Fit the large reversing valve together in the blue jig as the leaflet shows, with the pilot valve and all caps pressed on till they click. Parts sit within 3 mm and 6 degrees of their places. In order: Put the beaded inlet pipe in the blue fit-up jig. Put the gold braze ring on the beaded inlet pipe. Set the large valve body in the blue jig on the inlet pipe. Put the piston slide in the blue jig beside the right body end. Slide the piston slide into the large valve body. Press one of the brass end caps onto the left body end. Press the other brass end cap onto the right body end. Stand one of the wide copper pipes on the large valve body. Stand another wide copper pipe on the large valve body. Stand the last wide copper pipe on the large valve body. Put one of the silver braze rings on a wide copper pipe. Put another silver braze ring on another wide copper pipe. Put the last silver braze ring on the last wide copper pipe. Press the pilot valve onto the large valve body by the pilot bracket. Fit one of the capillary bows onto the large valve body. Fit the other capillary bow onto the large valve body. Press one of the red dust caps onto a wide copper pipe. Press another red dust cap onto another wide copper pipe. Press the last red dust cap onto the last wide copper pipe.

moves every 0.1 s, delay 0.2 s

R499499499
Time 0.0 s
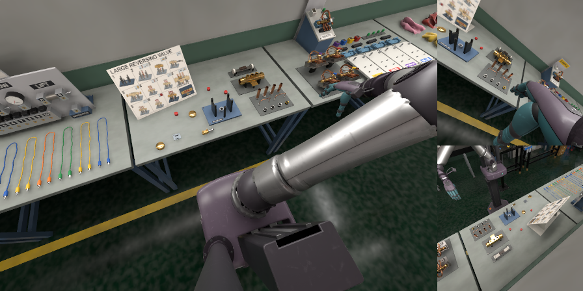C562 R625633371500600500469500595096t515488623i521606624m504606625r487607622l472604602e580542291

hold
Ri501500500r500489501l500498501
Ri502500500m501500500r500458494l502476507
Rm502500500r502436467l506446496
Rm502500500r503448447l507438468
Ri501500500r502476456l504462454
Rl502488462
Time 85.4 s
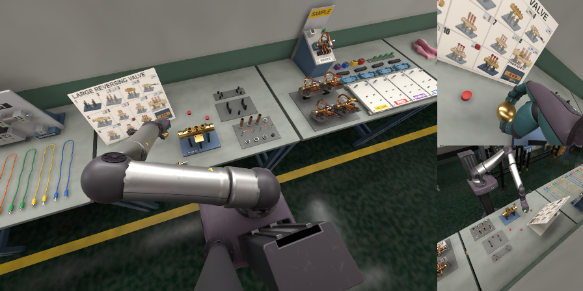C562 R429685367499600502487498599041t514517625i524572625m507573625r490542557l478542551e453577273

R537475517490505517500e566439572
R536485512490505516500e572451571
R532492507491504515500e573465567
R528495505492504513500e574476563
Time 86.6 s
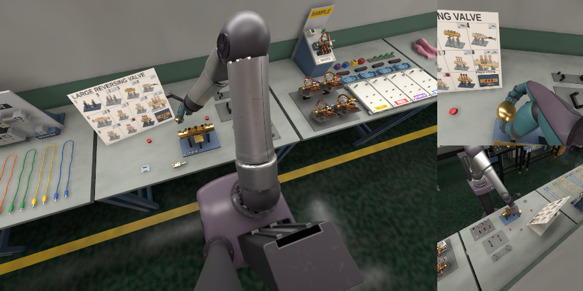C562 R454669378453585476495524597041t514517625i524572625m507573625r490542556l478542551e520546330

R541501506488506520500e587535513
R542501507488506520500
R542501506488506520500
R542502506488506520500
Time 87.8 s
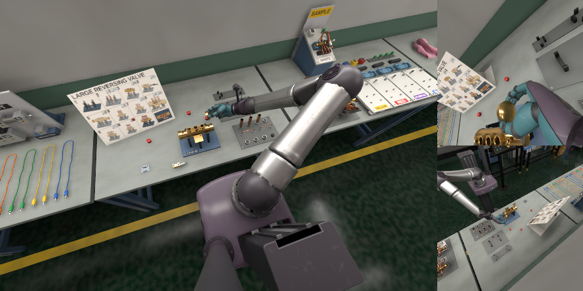C562 R493669383409524467486558580041t514517625i524572625m507573625r490542556l478542551e585577334

R518523467494503509500
R502523472
R493518484499500502500
hold
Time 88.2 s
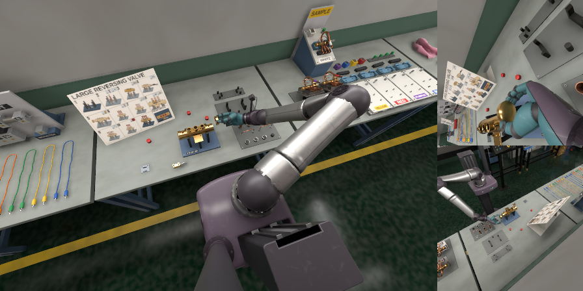C562 R504675376404503471479564574041t514517625i524572625m507573625r490542556l478542551e596588329

hold
R499500498
hold
hold
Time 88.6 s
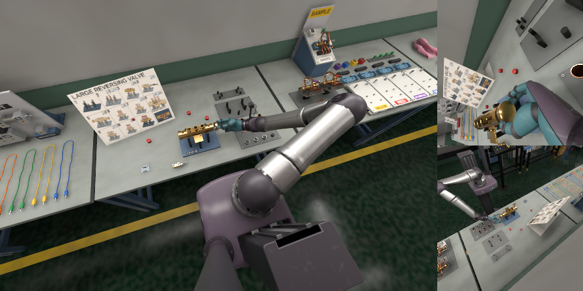C562 R502679372404501471478564573041t514517625i524572625m507573625r490542556l478542551e598594328

hold
hold
R498499499
hold
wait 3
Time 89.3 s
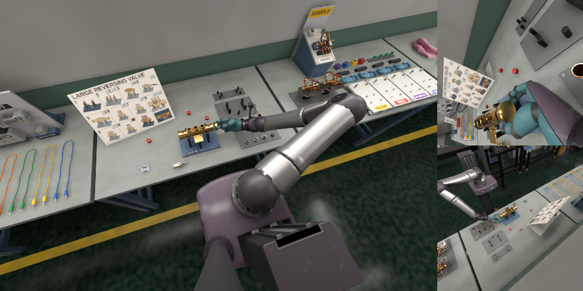C562 R502679372404501471478564573041t514517625i524572625m507573625r490542556l478542551e598594329

R496500498500499500500
R492500497
R490500496500498499500
R491499496
R492499496
R491499496500500500500
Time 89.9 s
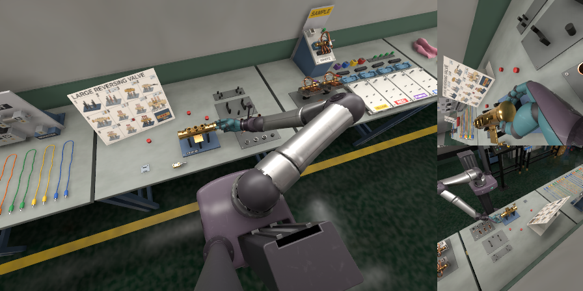C562 R500680372405501470477564573041t514517625i524572625m507573625r490542556l478542551e597594330

R489499496
R488499495
R489499495
hold
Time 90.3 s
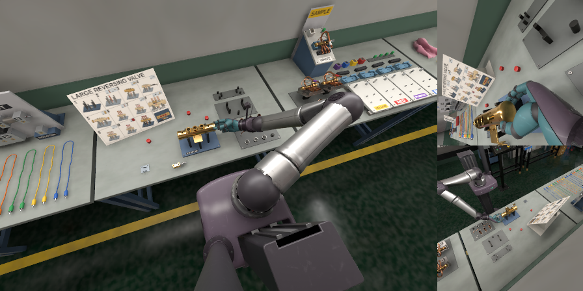C562 R498680371405502469477565573041t514517624i524572625m507573625r490542556l478542551e596595330

R494499496
R497499497
R499499498
R501499498
